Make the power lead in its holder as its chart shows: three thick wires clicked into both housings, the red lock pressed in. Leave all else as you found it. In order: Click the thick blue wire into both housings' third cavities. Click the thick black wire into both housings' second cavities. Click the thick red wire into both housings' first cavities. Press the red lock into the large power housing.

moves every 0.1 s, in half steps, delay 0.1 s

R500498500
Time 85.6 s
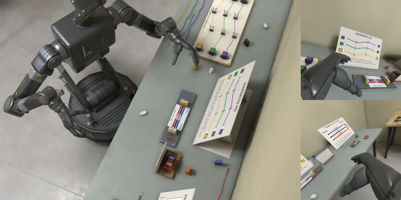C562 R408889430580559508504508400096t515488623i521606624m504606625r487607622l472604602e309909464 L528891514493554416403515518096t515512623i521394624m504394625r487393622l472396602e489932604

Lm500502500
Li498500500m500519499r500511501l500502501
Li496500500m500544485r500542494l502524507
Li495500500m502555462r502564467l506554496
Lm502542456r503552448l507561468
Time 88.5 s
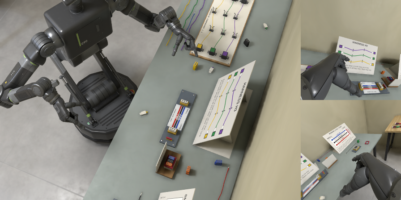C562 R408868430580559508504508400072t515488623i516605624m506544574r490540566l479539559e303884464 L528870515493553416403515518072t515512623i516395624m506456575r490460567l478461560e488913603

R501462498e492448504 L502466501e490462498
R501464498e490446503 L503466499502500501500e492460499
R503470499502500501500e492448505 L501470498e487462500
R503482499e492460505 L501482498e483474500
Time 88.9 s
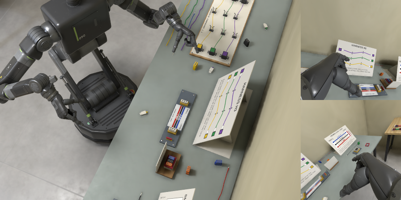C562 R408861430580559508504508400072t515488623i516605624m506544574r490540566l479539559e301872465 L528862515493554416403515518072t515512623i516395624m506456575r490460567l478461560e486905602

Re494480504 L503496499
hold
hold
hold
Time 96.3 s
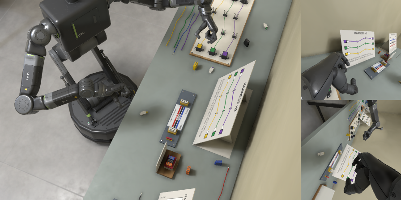C562 R458884453567553448561500579027t516517607i516574608m506544574r490540566l479539559e339874448 L554882542457567440422506562027t516483607i516426608m506456575r490460567l478461560e495887619

R473532462497524497500t502509500i501495500 L552538551511526500500t501491500i501505500
R481524472499518497500t501506500i501496500 L537528539509520499500i501505500
R484516479498514499500t499498500i500497499 L526520527507514498500t499502500i500503499
R490508488t499500498i501491497m500500498r500500498l500501499 L512510513504508500500t499499498i501509497m500500498r500500498l501499498
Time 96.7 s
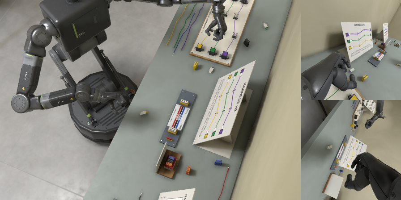C562 R453890446559551437573500568012t518528607i518566608m506544574r490540566l479539559e332879452 L564889553447570453435502576012t517472607i518434608m506456575r490460567l478461560e504877616

Rt500499500i500499500m500500501r500499500l500501500 L502502505t500501500i500501500m500500499r500500499l501500500
Rt500502500m500500501r500499500 Lt501498500
Rt501506499i501497499m500500499r500500499l500500499 Lt501498500m500500501r500500501l500500501
Rt500502500i499501500m500500501r500501500l500499501 Lt500498500
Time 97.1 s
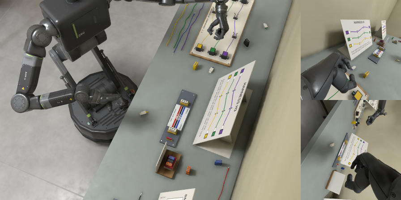C562 R452892443556550434576500565010t517528606i518562607m506543574r490540566l479540559e332880453 L566892556445572457439500579009t517471606i518438607m506456573r490460566l479461559e507874614

Rm500500501
Ri499503501m500500501r500500501
L497496497
hold
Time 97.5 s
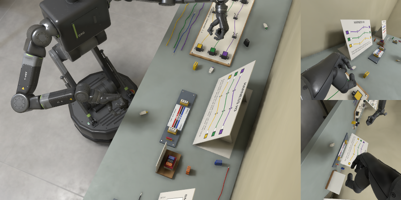C562 R452892444556550434576500565008t517531606i518563607m506543575r490540566l478539560e332880453 L566892556445572457439500579008t517470606i518437608m506456574r490460566l479461560e506874614

hold
hold
B501497503
B503489513
B506476526
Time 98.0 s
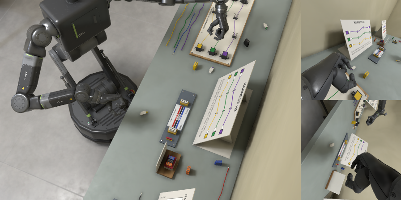C562 R452892444556550434576501565008t517531606i518563608m506543574r490540566l478539560e332880453 L566892556445572457438500579008t517470606i518437608m506456574r490460566l479461560e506874614

B510464540
B514454551
B516446559
L501500498 B518441565
